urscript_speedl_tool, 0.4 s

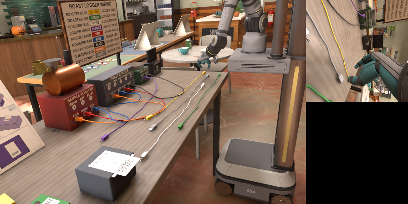R 279 370 1411, 26 82 51, -89 0 46, 17, tips 13 19 104, 13 60 106, 5 37 62. Base. Camera 448, -3 37 93, 100 8 0

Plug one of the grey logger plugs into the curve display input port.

speedl(in_tool([-0.002, -0.001, 0.031, 0.01, 0.00, 0.02]), a=5)
rq_move(200)
set_thumb([0.000, 0.000, 0.000])
set_index([0.000, 0.000, 0.000])
set_middle([0.000, 0.000, 0.000])
set_base([0.000, 0.000, 0.000])
